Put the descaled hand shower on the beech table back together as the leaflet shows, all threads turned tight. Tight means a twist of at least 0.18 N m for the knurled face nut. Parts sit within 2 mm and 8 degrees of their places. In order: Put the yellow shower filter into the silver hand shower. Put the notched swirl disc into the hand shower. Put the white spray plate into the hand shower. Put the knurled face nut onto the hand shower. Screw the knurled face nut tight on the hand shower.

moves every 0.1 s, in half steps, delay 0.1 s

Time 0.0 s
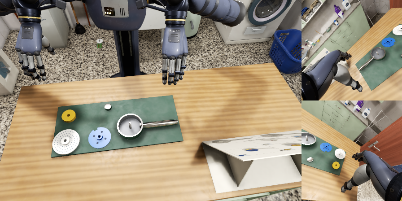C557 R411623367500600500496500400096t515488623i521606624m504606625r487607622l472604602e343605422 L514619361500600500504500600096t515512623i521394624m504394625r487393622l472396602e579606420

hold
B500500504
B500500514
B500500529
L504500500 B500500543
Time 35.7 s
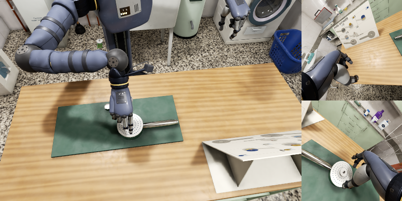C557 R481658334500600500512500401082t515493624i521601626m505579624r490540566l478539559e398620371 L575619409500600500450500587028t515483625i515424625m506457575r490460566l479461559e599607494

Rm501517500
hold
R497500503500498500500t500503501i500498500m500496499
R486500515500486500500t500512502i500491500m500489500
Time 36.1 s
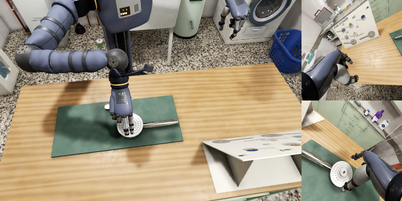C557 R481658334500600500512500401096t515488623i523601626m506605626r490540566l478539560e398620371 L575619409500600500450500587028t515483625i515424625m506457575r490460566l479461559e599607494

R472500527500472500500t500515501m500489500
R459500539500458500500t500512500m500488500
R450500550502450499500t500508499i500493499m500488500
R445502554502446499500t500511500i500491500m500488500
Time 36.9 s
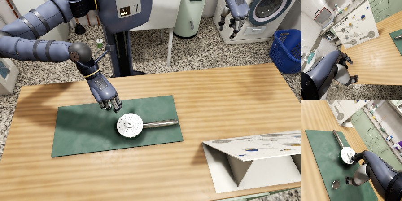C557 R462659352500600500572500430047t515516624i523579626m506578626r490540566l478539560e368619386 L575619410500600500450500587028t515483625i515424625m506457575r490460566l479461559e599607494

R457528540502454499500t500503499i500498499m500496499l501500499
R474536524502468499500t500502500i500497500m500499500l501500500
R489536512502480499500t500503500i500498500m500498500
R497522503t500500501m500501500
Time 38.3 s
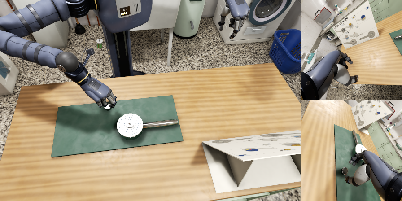C557 R454671360500600500590500457044t515517625i523576626m506576625r490540566l479539559e357617397 L575619410500600500450500587028t515483625i515424625m506457575r490460566l479461559e599607494

R501542502
R501528502
R500516500
R500508500
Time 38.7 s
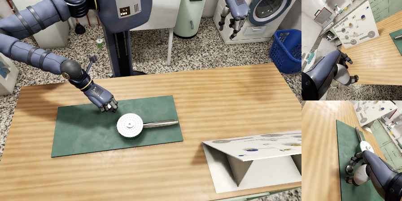C557 R454679360500600500590500457044t515517625i523576626m506576625r490540566l479539559e358619396 L575619409500600500450500587028t515483625i515424625m506457575r490460566l479461559e599607494

hold
hold
Rt500505500i500495500m500496500
R500498500t500506500
Ri500494500m500495500
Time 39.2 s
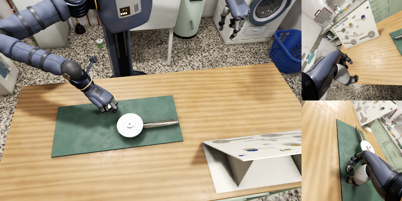C557 R454680360500600500590500457040t515519625i523574626m506574625r490540566l479539559e358620396 L575619409500600500450500587028t515483625i515424625m506457575r490460566l479461559e599607494

Rt500505500i500494500m500495500
Rt500504500i500494500m500495500
Rt500504500i500494500m500495500
Rt500505500i500494500m500495500
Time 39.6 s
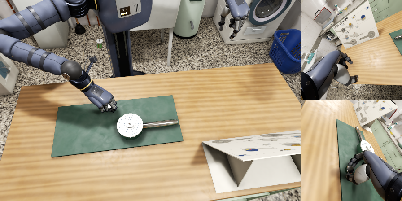C557 R454680360500600500590500457028t515525625i523567626m506568625r490540566l479539559e358620396 L575619409500600500450500587028t515483625i515424625m506457575r490460566l479461559e599607494

Rt500500499i500499500m500495501
Rm500495500
Rt501506499i500496499m500499499
R498498501t501512498i500493498m500499498r500500498l500500498 L497502497
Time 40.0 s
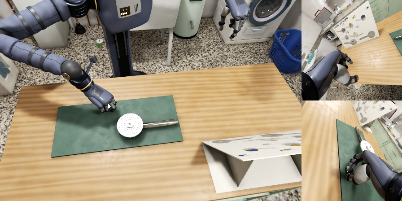C557 R454680360500600500590500457026t515524624i524565626m506563626r490540566l479539559e358620396 L575619409500600500450500587028t515483625i515424625m506457575r490460566l479461559e599607494

R498482501t501510499i500495499m500500499r500500497 L486512481499502502500
R500462500t500509498i499495499m500498499l500500497 L472522462496506507500
R503440497500494500500t501509498i499494499m500497499r500500497 L459532445495508510500
R508426493502484499500i499493498m500496499r500500497l501501498 L450540436493510512500
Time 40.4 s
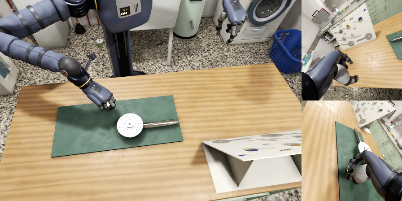C557 R454674360500600500590500457023t515527624i524565626m506565625r490540563l479539557e357619397 L571622404496600498453500588028t515483625i515424625m506457575r490460566l479461559e599608491

R516436485502466499500l501501498e520490475 L446544430493510512500
R524456476500446500500t501509498r500500497l501501498 L445544427493510512500
R527476471500436500500t502511497l500500498 L445544427494512514500
R529490473500436500500t502513497i498493498m500496498r500501497l500500498 L445546427492512515500e479528450
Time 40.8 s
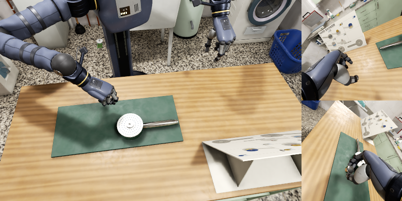C557 R458662356500600500599500487023t515526624i524564626m506564625r490540560l479540554e361617392 L559632388487599495460499592027t515483625i515424625m506457575r490460566l479461559e596613479

R529498473500436500500l500500498 L445546427492510515500e478528452
R528500473500436500500r500501498 L446544428494510514500
R528502473500436500500r500501498l500501499 L446544428494510514500
R528502473498434499500 L445544427494510514500
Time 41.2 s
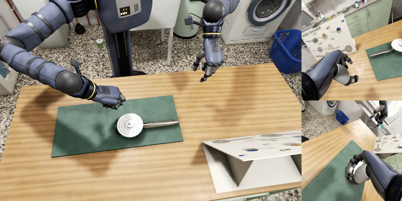C557 R464661350500600501594500534022t515527624i524564626m507564624r490541557l479540552e375621381 L546641372475597492468499595027t515483625i515424625m506457575r490460566l479461559e591619467

R528502473498434501500 L445546427494510514500
R528502473500436500500i499492498r499502499l500501499 L445544427494510514500
R530502474500436500500 L446544428496510514500
R529502473498436501500e602488472 L447546428496510516500e450524452
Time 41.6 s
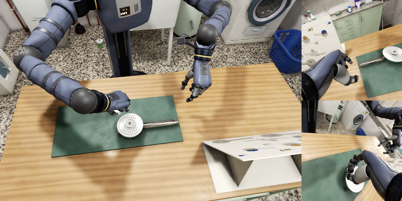C557 R470662344500600501566499575022t515527624i524564626m507564624r490543556l478542551e394623372 L534651355464593492476499597027t515483625i515424625m506457575r490460566l479461559e582627455

R528500473498436501500 L451550433494510516500
R528500473498438501500 L458552443496510514500
R525502478498444501500 L473544464497508509500
R522502481498450501500e587468499 L488536481496504507500
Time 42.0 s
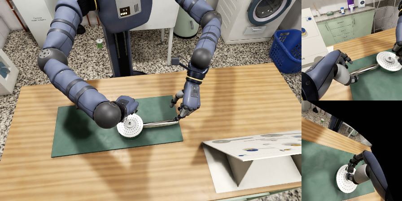C557 R477662338501600501524499597022t515527624i524564626m507564624r490543556l478542551e417621368 L523662342454588493484499599027t515483625i515424625m506457575r490460566l479461559e570633445

R518502484499456502500e580450503 L496526493497502505500
R515500487498464501500e571448508 L499512498e496508501
R509498489498476501500e552466508
R504498493e523484508
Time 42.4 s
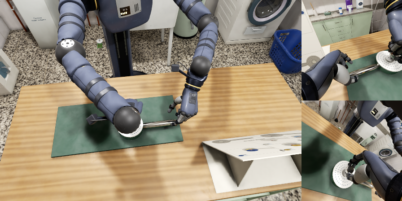C557 R480663335500600501494499600022t515527624i524564626m507564624r490543556l478542551e435612369 L522667340451587493485500599027t515483625i515424625m506457575r490460566l479461559e567636444

L498500501500500500500
hold
hold
hold
hold
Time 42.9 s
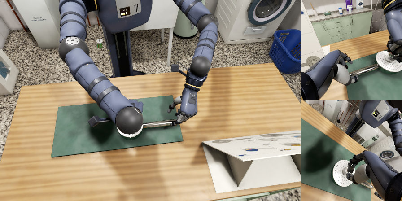C557 R481663335500600500492500600022t515527624i524564626m507564624r490543556l478542551e438610369 L522667340451587493485500599027t515483625i515424625m506457575r490460566l479461559e567637444

hold
R500504500 L501516502
R500508500 L501534502
R502512499 L501544502
R502512499 L501542502
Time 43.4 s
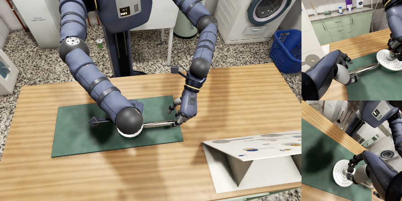C557 R481664335500600500492500600022t515527624i524564626m507564624r490543556l478542551e438611369 L522670340451587493485500599027t515483625i515424625m506457575r490460566l479461559e567639444

R501510502 L501538502
R501510502 L498528501
L498516501
hold
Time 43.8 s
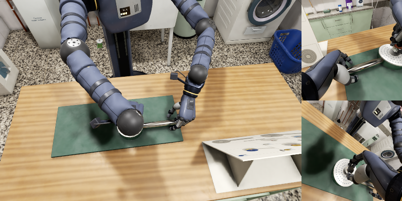C557 R481666335500600500492500600022t515527624i524564626m507564624r490543556l478542551e438612369 L522678340451587493485500599027t515483625i515424625m506457575r490460566l479461559e566643445

hold
hold
R498500501t503515497i498490497m499495499 Lt500493500i500505500
Rt503516496
Ri498489497 Lt500494500i500505500
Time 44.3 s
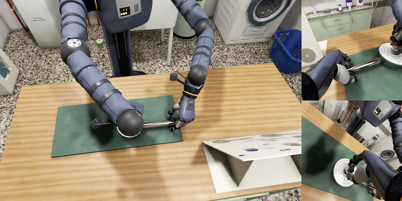C557 R481666335500600500492500600022t515527624i524564626m506564625r490543556l478542551e438612369 L522679340451587493485500599026t515481625i515424625m506457575r490460566l479461559e566643445

R500500500500504500500m500495498 Lt500495500i500505500
R500500500499532498500 Lt500495500i500505500
R500500500499562498500 Lt500495500i500506500
R498500499500586500500e405494490 Lt500495500i500506500e500498500
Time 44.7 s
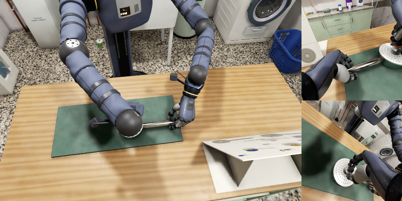C557 R481667335500600500502500600022t515527624i524564626m506564625r490543556l478542551e435612369 L522679340451587493485500599015t515474625i515431626m506457575r490460566l479461559e566643445

R498500499500600500500 Lt500499499i500502499
R499498498499606498500 Lt501493498i501507498m500500499r500500499l500500499
R499498498499608498500e375488516 Lt502487496i502512496m500500497r500500497l500500497
R498498499499610498500 Lt502484495i502516495
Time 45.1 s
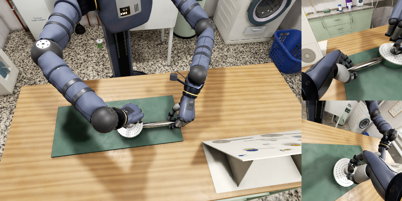C557 R481667334499600500566501575021t515527624i524564626m506564625r490543556l478542551e413612368 L522679340451587493485500599012t515472624i515433625m506457574r490460566l479460559e566643445

R498498501499606498500e402478527 Lm500500497r500500497l501500497
R500498500499594498500 Li502515496m500500497r500500497
R500500500499584498500e450458523 Lt501485496m500500497l501499498
R500500500499578498500 Lm500500497r500500497l500500498
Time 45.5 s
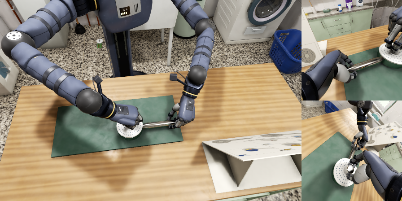C557 R481667334499600500600501507021t515527624i524564626m506564625r490543556l478542551e392607372 L522679340451587493485500599010t515470624i515434625m506456571r490460562l479460556e566643445

R498500501499570498500e484448515
R499500502500564500500 Lm500500497r500499497l500500498
R499500502500562500500e503478503
R499500502500566500500e499510498 Lm500500497r500499498l500499498
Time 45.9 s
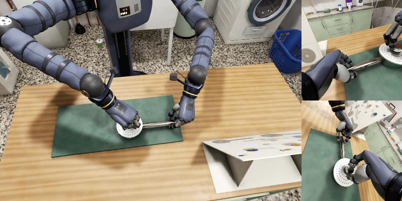C557 R480667334500600500589500455021t515528624i524564626m506564625r490543556l478542551e389596376 L522679340451587493485500599010t515470624i515434625m506456567r490460559l479460553e566643445

R498500501500572500500e506526492
R498500499500576500500 Lm500499498r500499498l500499499
R500500500501588502500
R500500500501600502500
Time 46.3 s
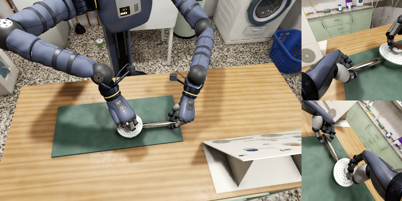C557 R480667334501600500555500416021t515528624i524564626m506564625r490543556l478542551e390599374 L522679340451587493485500599010t515470624i515434625m506456564r490459557l478459552e566643445

R500500500500606500500 Lm500499499r499498499
R498500501500608500500e594490481
R498500501501608502500
R500500500501608502500
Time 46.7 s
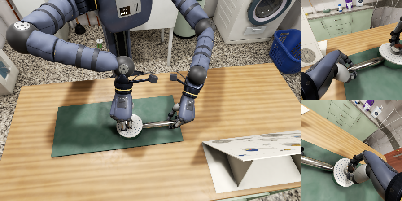C557 R480667334501600500480500402021t515527624i524564626m506563625r490543556l478542551e407598370 L522679340451587493485500599011t515470624i515434625m506455563r490457556l478459551e566643445

R501500502501608502500e590514494
R499500502501606502500e588504501
R499500502501594502500e573500506
R499498502501578502500e561492509
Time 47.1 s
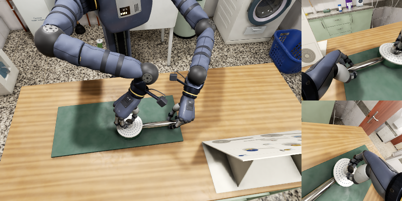C557 R480667334501600500415500447021t515527624i524564626m506563625r490543556l478542551e427599369 L522679340451587493485500599011t515470624i515434625m506455563r490457556l478459551e566643445

R499498502502548499500
hold
R498498499500502500500
hold
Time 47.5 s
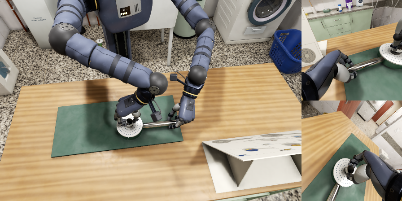C557 R480667335500600500402500482021t515527624i524564626m506563625r490543556l478542551e435599370 L522679340451587493485500599011t515470624i515434625m506455563r490457556l478459551e566643445

Rt501513497i499491497m500497499
R500500500t501505499i500497499m500499500
R500500500500496500500t500499500i500501500m500501500
R500498500500470500500t500498500i500502500m500502500e486480502
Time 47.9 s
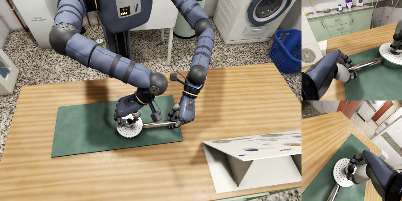C557 R480667335500600500402500482023t515526625i524564626m506564625r490543556l478542551e435599370 L522679340451587493485500599011t515470624i515434625m506455563r490457556l478459551e566643445

R501498498500438500500t500497500i499503500m500503500
R501498498500412500500t500497500i500504500m500504500
R500498500500394500500t500495500i500508500m500506500r500499502l500499501
R499498502499388498500t500497500i500506500m500505500r500498506l501497503e409476504
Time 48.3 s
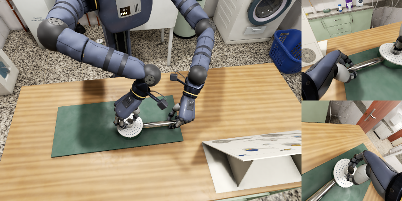C557 R481667334500600500423500436030t515522625i524568626m506567625r490543556l478542551e428595370 L522679340451587493485500599011t515470624i515434625m506455563r490457556l478459551e566643445

R499500502499388498500t500499499r500498504l501498506
R501500502500388500500m500502500r500499507l501499504e400494513
R501500502500388500500t500501500r500499505l500500502
R500498500499394498500r500499504l500500502
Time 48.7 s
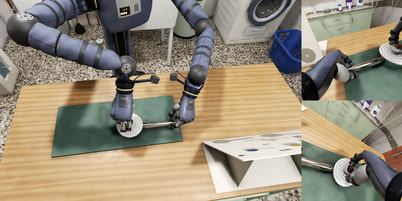C557 R480667334499600500498500400037t515521624i524573626m506572625r490541563l479540556e408591371 L522679340451587493485500599011t515470624i515434625m506455563r490457556l478459551e566643445

R500498500501402498500r500500502e422518519
R500498500501412498500
R501498498499426498500l500500502e464506513
R501500498499434498500
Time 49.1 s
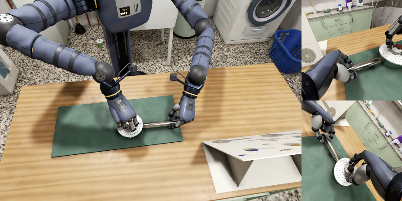C557 R480667335499600500564501423037t515521624i524573626m506573625r490540566l478540558e391595375 L522679340451587493485500599011t515470624i515434625m506455563r490457556l478459551e566643445

R501498498499436498500
R499498498499436498500l501500501e486546496
R499500498499436498500
R498502499500436500500
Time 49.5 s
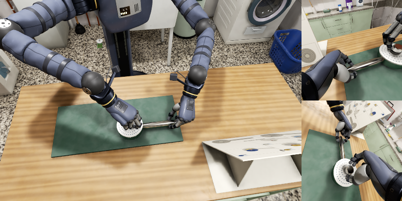C557 R481666334500600500593500462037t515521624i524573626m506573625r490541566l478540559e387600375 L522679340451587493485500599011t515470624i515434625m506455563r490457556l478459551e566643445

R500500500500430500500
R501500502500420500500
R500500500500414500500
R502500499500404500500
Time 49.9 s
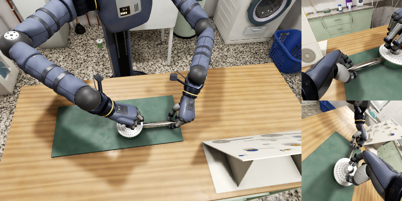C557 R480667334500600500599500517037t515521624i524573626m506573625r490541566l479540560e392608373 L522679340451587493485500599011t515470624i515434625m506455563r490457556l478459551e566642445

R502500499500392500500e603516476
R502500499498386501500
R502500499498388501500
R501500502499400502500e621500500
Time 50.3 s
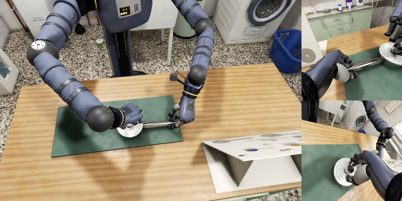C557 R481667334501600500556499583037t515521624i524573626m506573625r490541566l479540560e412613368 L522679340451587493485500599011t515470624i515434625m506455563r490457556l478459551e566643445

R499500502499416502500
R498496501499448502500
hold
hold
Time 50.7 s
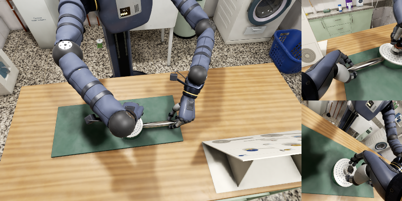C557 R481666335501600501509499600037t515521624i524573626m506573625r490541566l479540560e432613368 L522679340451587493485500599011t515470624i515434625m506455563r490457556l478459551e566643445

R499500498
hold
hold
Rt500504500i500495499m500497500
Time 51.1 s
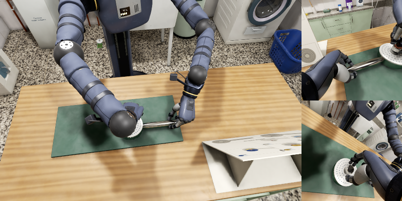C557 R481667334501600500509500600037t515521624i524573626m506573625r490541566l479540560e433613368 L522679340451587493485500599011t515470624i515434625m506455563r490457556l478459551e566643445

Rt500505500i500493499m500496500
Rt500505500i500494500m500496500
R498500501500498500500t500505500i500496500m500496500
Rt500504500i500501500m500496500
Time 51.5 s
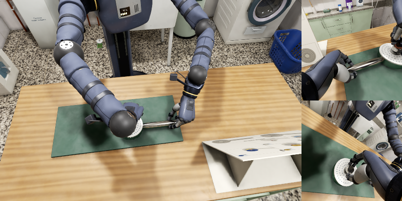C557 R480667334500600500509500600027t515526624i524567625m506569625r490541566l479540560e433613368 L522679340451587493485500599011t515470624i515434625m506455563r490457556l478459551e566643445

R500500500t500501500i500499500m501500500
Rt501505498i500496499m500498499l500500499
R500500500500506500500t501510497i499493499m500496498r500500497l500500497
R500502500500532500500
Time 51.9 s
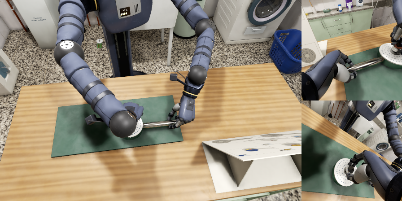C557 R480667334500600500509500600025t515527624i524566625m506568625r490541566l479540559e433613368 L522679340451587493485500599011t515470624i515434625m506455563r490457556l478459551e566643445

R498500501500562500500m500495499r500500497e427496494 Le498500501
R498500501500586500500t501510498m500495499r500500497l501501498
R498500501500602500500l501501498e380496504
R500500500499608498500t502512497i499494498m500494498r500500497l501501498
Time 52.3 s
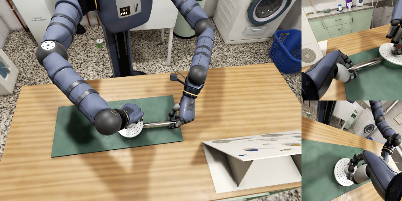C557 R480667334499600500556500583023t515528624i524565626m506567625r490540562l479540556e420613367 L522679340451587493485500599011t515470624i515434625m506455563r490457556l478459551e566643445

R500500500499608498500t502513497i499493498m500493498r500501497l500500498e387482521
R500500500499606498500l500500498
R500500500499602498500r500501497l500500498e421468528
R500500500499588498500l500501498
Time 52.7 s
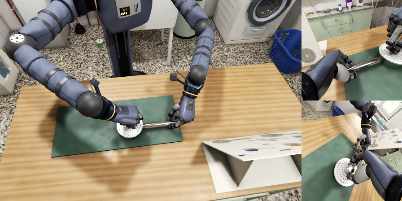C557 R480667334499600500599501517022t515529624i524565625m507567625r490541559l478541553e396610371 L522679340451587493485500599011t515470624i515434625m506455563r490457556l478459551e566643445

R499500502499574498500e466460518
R501500502500568500500t502510497i499495499m499495498r500501499l500501499
R500500500502566499500
R501500502502566499500r500501499e499478504
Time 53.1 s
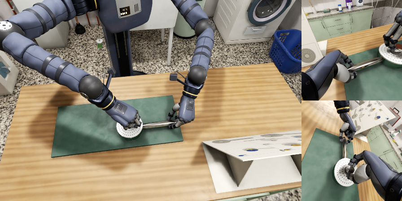C557 R480667334500600500592500462022t515529624i524565625m506567625r490542557l478542551e388601375 L522679340451587493485500599011t515470624i515434625m506455563r490457556l478459551e566643445

R499500502500566500500t501508498i499495499m500496499e500500500
R500500500501570502500t501509498e510514493
R499500498501578502500t501510497i499494498m500494498
R499500498500586500500t501512497i499493498
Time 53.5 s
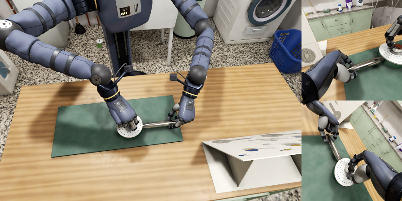C557 R480667334500600501562501421023t515529624i524566626m506567625r490543556l478542551e388600375 L522679340451587493485500599011t515470624i515434625m506455563r490457556l478459551e566643445

R500500500500594500500t501508498i499495498m500495498e561490480
R500500500500602500500t501509498
R499500498501608502500t501508498m500496499e598488479
R499500498501608502500
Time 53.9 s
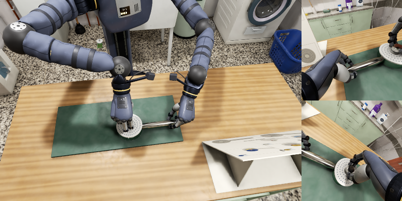C557 R480667334501600500494501400022t516528624i524565625m506567624r490543556l478542551e401599371 L522679340451587493485500599011t515470624i515434625m506455563r490457556l478459551e566643445

R500498500501608502500
R498500501501608502500e592510494
R498500501501606502500t500510498
R499500502501604502500t500512497m500496499e583496507
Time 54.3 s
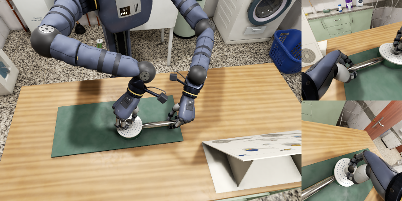C557 R481667334501600500423501436023t516528624i523565625m506566625r490543556l478542551e421600368 L522679340451587493485500599011t516470624i515434625m506455563r490457556l478459551e566643445

R499500502501594502500t500513496i500495499m500495498e572486512
R498498501501578502500t500514496i500494499e557494510
R498498501500548500500
Rt502513497i499495499 Lt500486496i502516495
